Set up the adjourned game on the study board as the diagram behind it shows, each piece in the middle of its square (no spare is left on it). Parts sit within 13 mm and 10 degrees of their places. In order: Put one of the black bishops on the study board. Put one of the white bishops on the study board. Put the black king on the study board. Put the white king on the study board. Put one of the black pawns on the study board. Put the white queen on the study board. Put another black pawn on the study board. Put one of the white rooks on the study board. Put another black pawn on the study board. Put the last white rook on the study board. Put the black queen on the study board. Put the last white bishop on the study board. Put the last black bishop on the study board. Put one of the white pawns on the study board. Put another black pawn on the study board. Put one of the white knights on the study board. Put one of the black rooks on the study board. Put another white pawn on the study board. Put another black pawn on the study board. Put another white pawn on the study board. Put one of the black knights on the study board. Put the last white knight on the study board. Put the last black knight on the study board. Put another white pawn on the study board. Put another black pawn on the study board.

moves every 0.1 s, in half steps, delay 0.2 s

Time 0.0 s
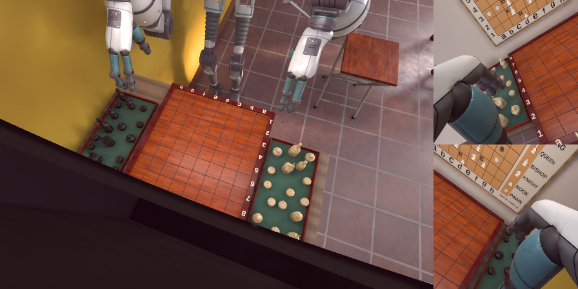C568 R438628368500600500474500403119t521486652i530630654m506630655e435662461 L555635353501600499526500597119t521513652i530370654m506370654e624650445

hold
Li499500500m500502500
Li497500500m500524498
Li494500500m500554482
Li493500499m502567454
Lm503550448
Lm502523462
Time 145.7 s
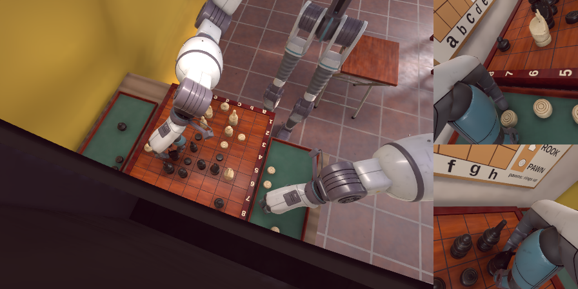C568 R459674315500600501409501458014t521534653i523582655m509554583e495644439 L546686272499600499594502535019t521470653i523417654m509446591e676593302

Lt500499500i500498500
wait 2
R500500500500498500500t500502500i500498500 Lt500496500i500503500
R500498500500496500500t499500500i500499500 L500504500497498501500t500495500i500504500
Rt500499500i500501500 Li500505500
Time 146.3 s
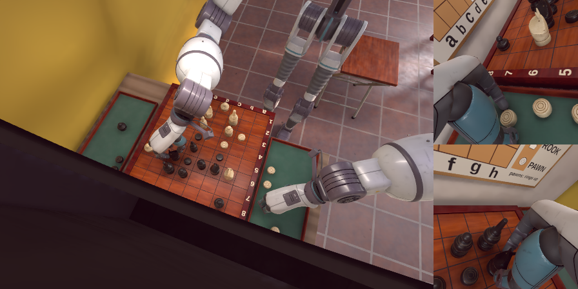C568 R459675315500600501410501457014t521534653i523583655m509554583e495644439 L546686272499600499594501535019t521470653i523415655m508446593e676593302

L500504500500498500500t500494500i500505500
Rt501499500i500501500 Lt501494500i501505500
Ri500501500 Lt501494500i501505500
Rt500495500i499505500m500500501 L501506498499500502500t501497499i500501500
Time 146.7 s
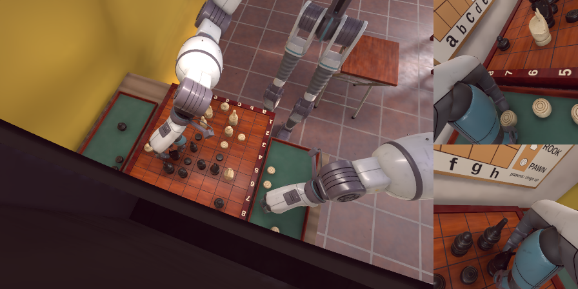C568 R459674316500600501410501456016t521533653i523584655m509554583e495644440 L546686272499600499593501536014t521467654i523420655m508446593e676593303

Rt500493500i499507500m500500505 Lt501495499i500503499m500500497
R501492498m500500507 Lm501500496
R501480498t500496500m499500507 Lt501493499i501505499
R499464497m499500505 Lm500500496
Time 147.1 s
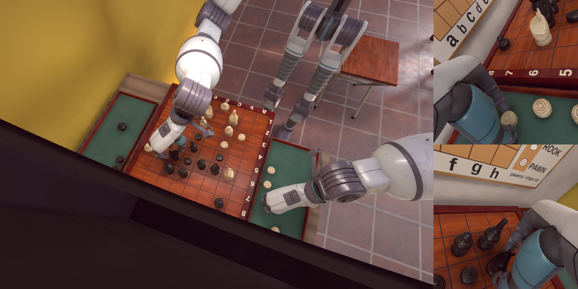C568 R459674316500600501410501456024t521527653i522589655m509554586e495644439 L546686272499600499593501536013t521466654i523421655m508446592e676593303

R498454499 L498504499
R492450499e482484491 L498494499
R484452498501500498500e478480490 L499484502i500504499m500500498
R467460498 L498468512499496502500
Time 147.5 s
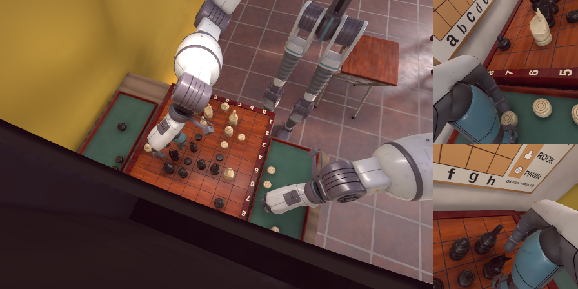C568 R459667315500600500410500456027t521525653i522591655m508554592e493642438 L546686272499600499593501536012t521466654i524422655m508446587e676593303

R454468498501498496500 L494460528500490500500
R438486501502498494500 L490464556501480498500e508504503
R424498498503496492500 L484470579501472498500
R416510497502496494500 L478476594500468500500
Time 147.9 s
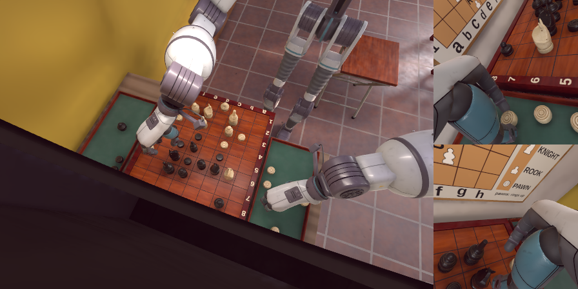C568 R452660315502600501411502455027t521525653i522591655m508554592e488637436 L546680276499600499592502540012t521465654i523421655m509446586e678592303

R412518496502496494500 L477482598500466500500
R414528496504496495500 L478488601500464500500
R414532496504496495500 L479490599501464498500e459546513
R416536497502496494500 L478496601501464498500e448546513
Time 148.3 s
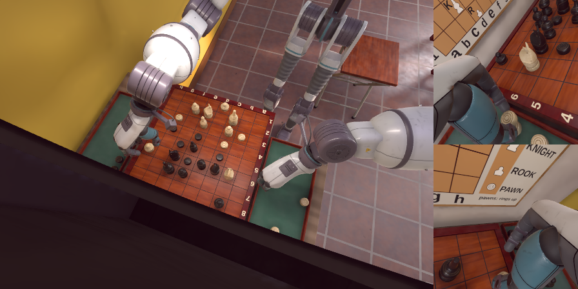C568 R436662314507600504412508453027t521525653i522591655m508554592e484632433 L542675294499600499580502560012t521465654i523421655m509446586e676601306

R418540498502496494500 L479498599499464497500e441548517
R429544497 L479502597499466497500e435552521
R444544496501498498500 L480502591501468498500e434550523
R462544499 L485506571501476498500
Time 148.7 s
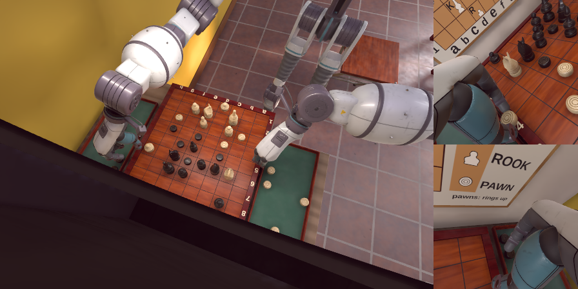C568 R419669314512599507414514451027t521525653i522591655m508554592e481626428 L537674314499600499563502578012t521465654i523421655m509446586e666610309

R477536500 L491504548501484498500
R490522498 L496502522
hold
R500500500500500500500
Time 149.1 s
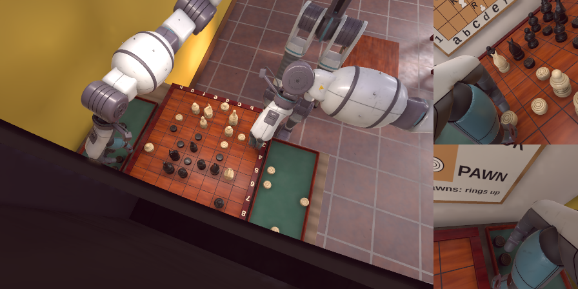C568 R412677314513599507414515450027t521525653i522591655m508554592e481625425 L535675327499600499550501587012t521465654i523421655m509446586e658617312

hold
R500502500
hold
R503500503t500504500i500495500
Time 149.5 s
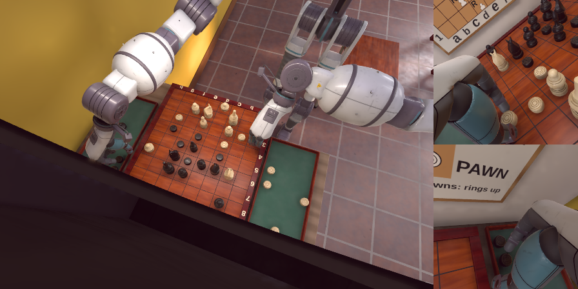C568 R412677314513599507414515450027t521525653i522591655m508554592e481624425 L535675327499600499550501587012t521465654i523421655m509446586e657617312

R505500508t500503500i500496500
R508500514t500504499i500495499m500500498
R510502514t500502500i500497500m500500501
R507500511i500497500
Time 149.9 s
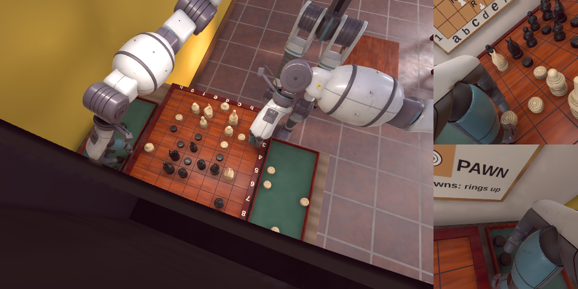C568 R413677314513599507414514450023t521528653i522588655m508554592e481626427 L535675327499600499550501587012t521465654i523421655m509446586e658617312

R502500505t500502500i500496500m500500499 Lt500495499
Rt500501500i500500499m500501501
Ri500501500
hold
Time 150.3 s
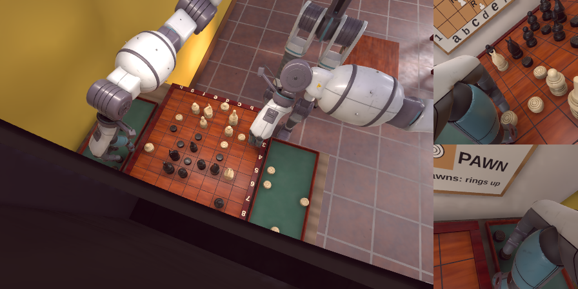C568 R414677316513599507414514450019t522530653i523584655m508554591e481627429 L535675327499600499550501587012t521465654i523421655m509446586e658617312

hold
R494500498499500504500
R488498493495500509500
R480498486490500516500
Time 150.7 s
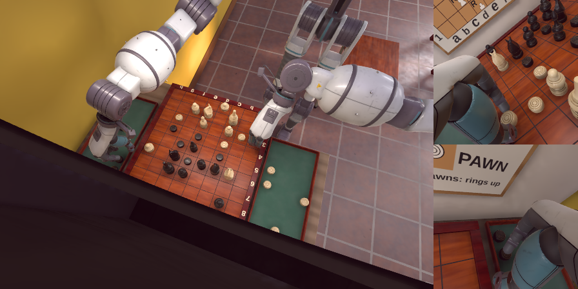C568 R413677316512599507414514450020t522530653i523586655m508555593e481627429 L535675327499600499550501587012t521465654i523421655m509446586e658617312

R471498481488500521500
R465502479487500525500
R467504479487500525500
R474506484488498521500
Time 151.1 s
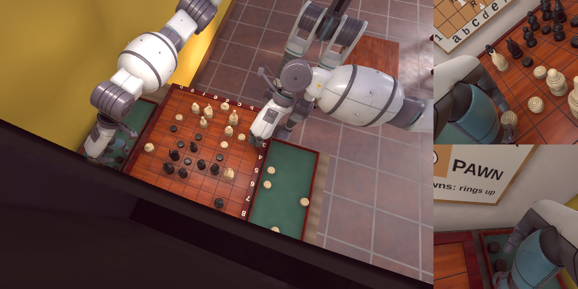C568 R407677312499600499414499450020t522530653i523586655m508555593e481628430 L535675327499600499550501587012t521465654i523421655m509446586e657617312

R483504489491498514500
R491502495495500507500
hold
hold
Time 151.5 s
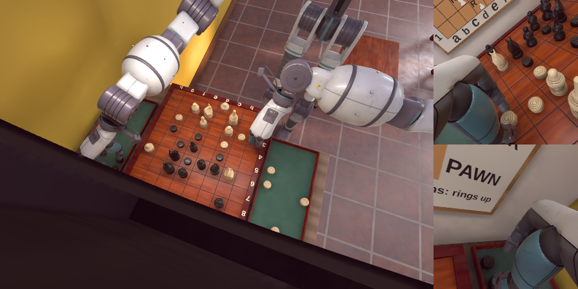C568 R403677310489599493415487450020t522530653i523586655m508555593e482629430 L535675327499600499550501587012t521465654i523421655m509446586e657617312

hold
R497518501
R496534501
R497538501
R501522498
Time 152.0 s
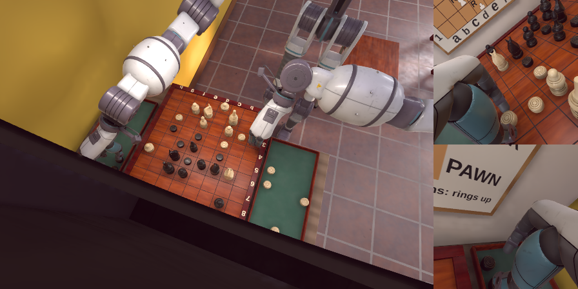C568 R403679310489599493415487450020t522530653i523586655m508555593e483629430 L535675327499600499550501587012t521465654i523421655m509446586e658617312

R497510501e497498503
R492508504e494496504
R485506507e492494504
R478506507
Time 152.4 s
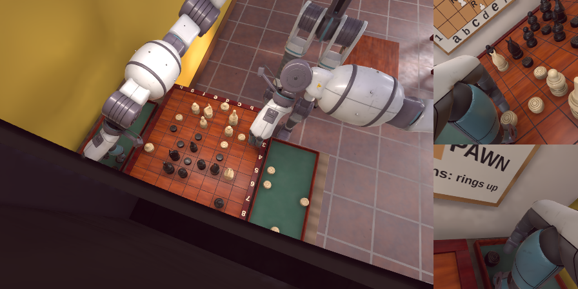C568 R402683310489599493415487450020t522530653i523586655m508555593e483629430 L535675327499600499550501587012t521465654i523421655m509446586e658617312

R473506509
R473506509
R480506508t499500501
R487506506
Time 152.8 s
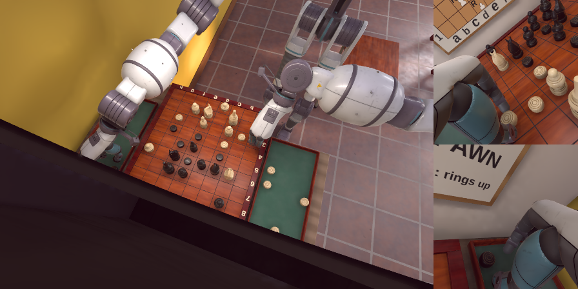C568 R398683311489599494414487450020t522530653i523586655m508555593e481628429 L535675327499600499550501587012t521465654i523421655m509446586e658617312

R492500504
R495496502
R500488506501500498500t498500500
R502482511503500492500t499500500
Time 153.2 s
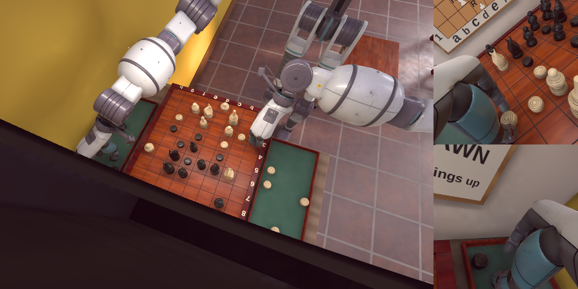C568 R396683312489599494414487450020t522530654i523586655m508555593e481627429 L535675327499600499550501587012t521465654i523421655m509446586e657617312

R506482517506500489500
R508488520507500486500t501500500
R506496517509500488500
R502498511505500491500
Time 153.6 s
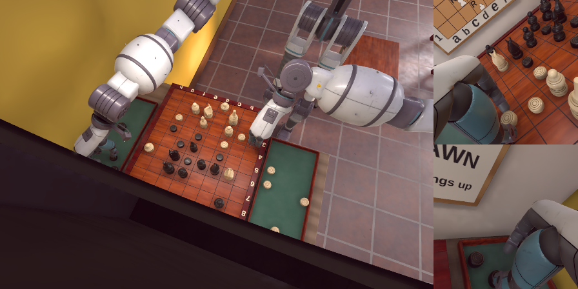C568 R398680315495600497414494450020t521530654i523586655m508555593e479626431 L535675327499600499550501587012t521465654i523421655m509446586e657617312

R501500504
hold
hold
hold
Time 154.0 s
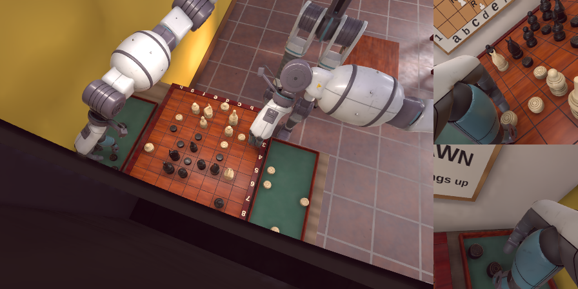C568 R398679317499600499414499449020t521530654i523586655m508555593e479625431 L535675327499600499550501587012t521465654i523421655m509446586e658617312

hold
R502516501 L498510499
R504530501 L497520497
R504540501 L499526497
R501534498 L500522500
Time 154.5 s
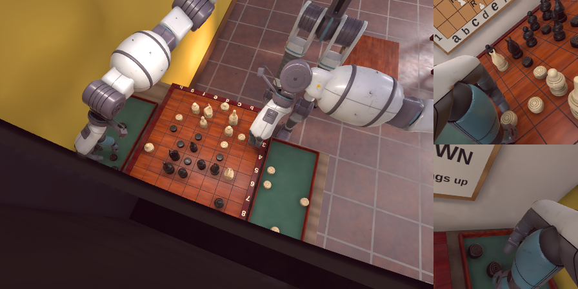C568 R398682317499600499414499449020t521530654i523586655m508555593e479626430 L534677327499600499550501587012t521465654i523421655m509446586e657617313

R501524498 L500516500
R503518499 L500512500
R500508500
hold
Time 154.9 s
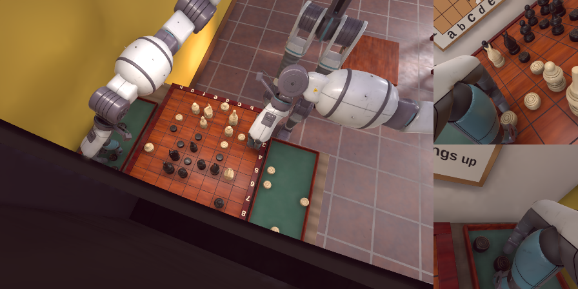C568 R398687316499600499414499449020t521530654i523586655m508555593e480626429 L534680327499600499550501587012t521465654i523421655m509446586e658619314

Rt500500499
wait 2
R500506500500498500500t500504500i500496500 L500500500500502500500t500498499i500503499
Ri500494500 Lt501500500i500501500
R499506502500498500500 L498500499500502500500t500501500i500499500
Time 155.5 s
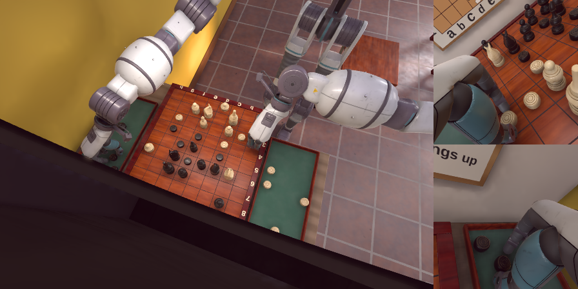C568 R398687317499600499414499449020t521530653i522586655m508555593e480626429 L534680327499600499550501586012t521466654i523421655m509446586e658619314

Rt500504500i501493500
Rt500504500i501493500 Lt500501500i500498500
R500506500i501493500 Lt500501500
Rt500501500i501496499 Lt500505500i499494500
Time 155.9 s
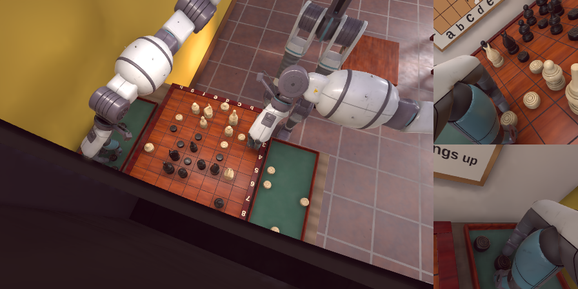C568 R398687317499600499414499448014t522534653i523581655m508555593e480626430 L534680327499600499551501586014t521467654i523420655m509446586e658619314

Rt500503499i501495498m500500497 L501498498i499494500m500500503
Rm500499496 L501494498t500503500m500501504
L500488500m500501504
Rm500500496 L498480499m500500503e495486492
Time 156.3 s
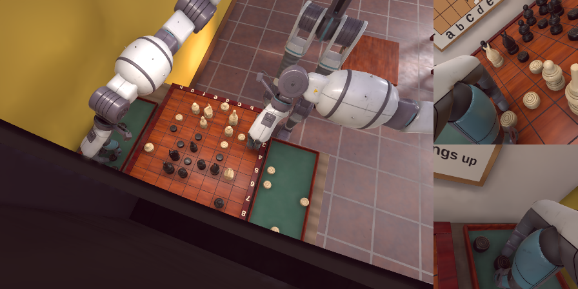C568 R398687317499600499414499448012t521534653i524579655m508555591e480626430 L534680327499600499551501586021t521471654i523414655m509446588e658619314

R502504501 L499472497m500500503
R506494500502498501500 L504466495t501499500m500499502
R513480498m500500498 L511466493m500499502
R523462496500494500500 L518464485
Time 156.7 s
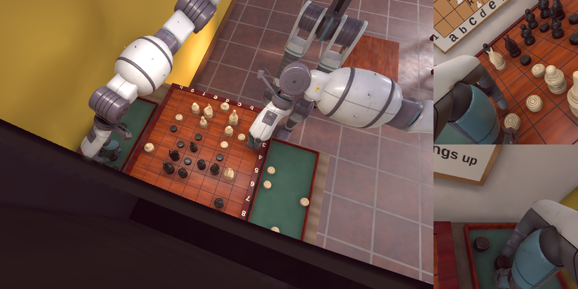C568 R399687317499600499415499448012t521534653i524579655m508555587e480627430 L535675326499600499551501586021t521471654i522413655m509447592e658616312

R534450493500492500500 L527464478500502500500
R550448493501488498500 L541466470
R562446487501486498500 L549466465501504498500e555462484
R574446484501484498500e494504521 L553466460e561456484
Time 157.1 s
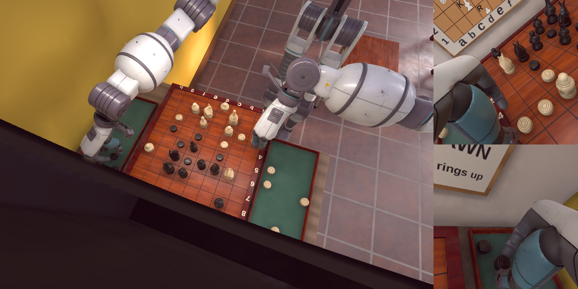C568 R405678315499600499417499444012t521534653i524579655m508555586e480628433 L540668322499600499552501586021t521471654i522413655m509446593e664612310

R587448483501482498500 L554466458500504500500
R596450482501478498500 L554468458500504500500
R603450480501476498500 L554468458
R606452479501476498500 L554468458500502500500
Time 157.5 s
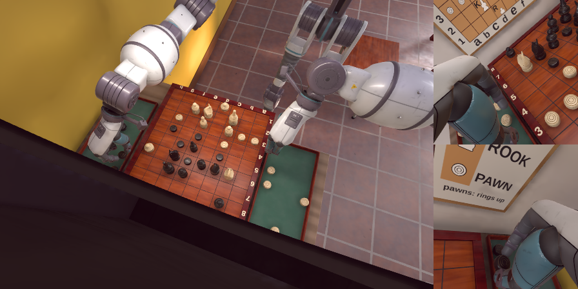C568 R419669313499600499424499435012t521534653i524579655m508555586e480629438 L549661315499600499554501584021t521471654i522413655m509446593e677604307

R606458479501476498500t502503499 L554470458500504500500e565456498
R604462478501476498500 L554474458e564454500
R604464476501476498500 L551474459501504498500
R606468477501476498500 L545478465
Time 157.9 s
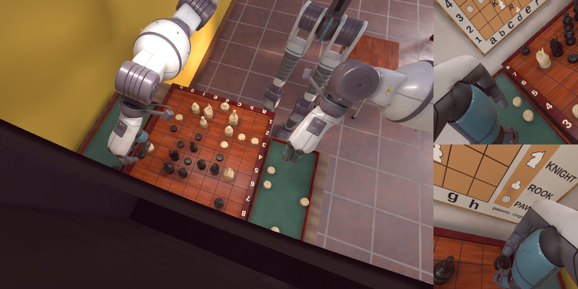C568 R443659308499600499437499422013t522534653i524579655m508555586e481631438 L561654306499600498556502583021t521471654i522413655m509446593e690596307

R608474478501476498500 L534478472
R606482479503476499500e510504484 L524484481
R604486478501476498500 L515488488
R602492478501476498500 L507494494
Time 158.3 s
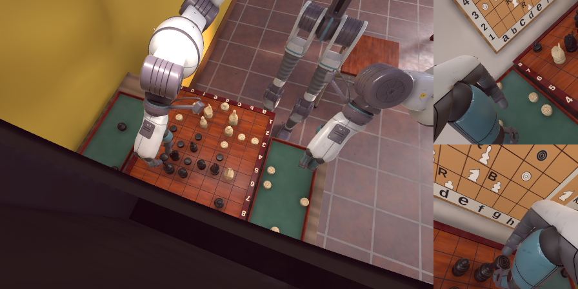C568 R464653304499600500451499413013t523534653i524579655m508555586e484633436 L569650300500600499557501582021t521471654i522413655m509446593e699590308

R604496478501476498500
R604502478501476498500
R606506479501476498500
R604514478501476498500
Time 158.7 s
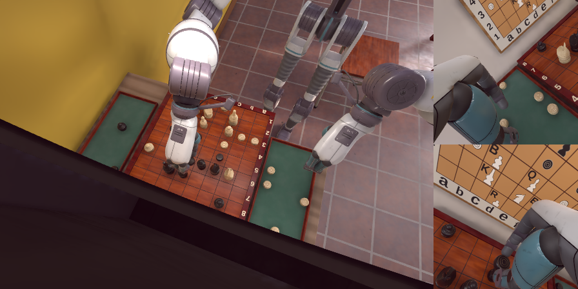C568 R482652300500600500464500407013t523534653i524579655m508555586e487635432 L570649299500600499557501582021t521471654i522413655m509446593e700590308

R601518480501478498500
R592526482501480498500
R582534485500482500500
R567544486500484500500
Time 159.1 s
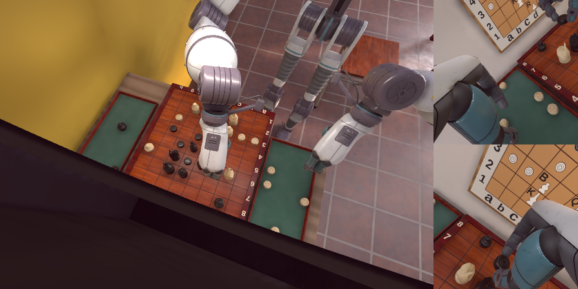C568 R505656295500600500481500402013t523534653i524579655m508555586e493638427 L570649299500600499557501582021t521471654i522413655m509446593e700590308

R557554489501486498500
R541562492501490498500
R532564495500494500500
R516558497
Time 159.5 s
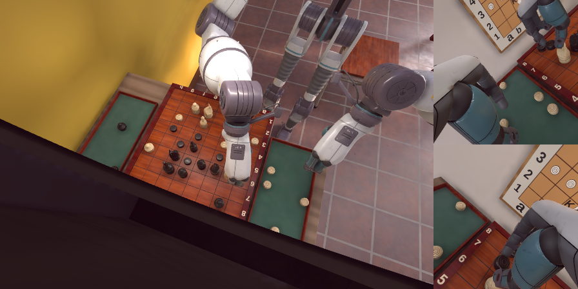C568 R516664293500600501490501401013t523534653i524579655m508555586e499642426 L570649299500600499557501582021t521471654i522413655m509446593e700590308

R509548499498498499500e507510511
R502530501
hold
hold
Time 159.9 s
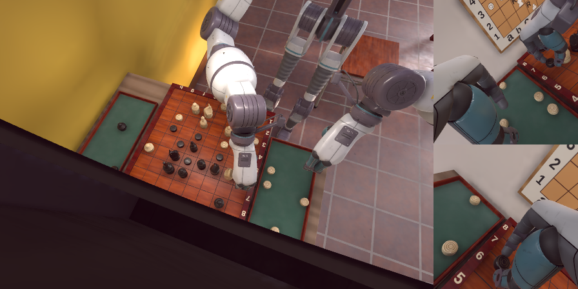C568 R520675292500600501492501400013t523534653i524579655m508555586e501644428 L570649299500600499557501582021t521471654i522413655m509446593e700590308

hold
hold
R499516497
R499530497
R500532500
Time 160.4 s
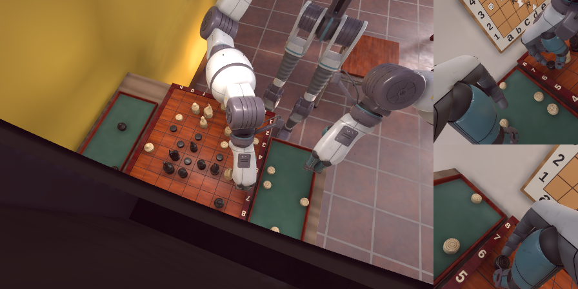C568 R520676292500600500492500400013t523534653i524579655m508555586e501644428 L570649299500600499557501582021t521471654i522413655m509446593e700590308

R499520502
R500508500t499504500
hold
hold
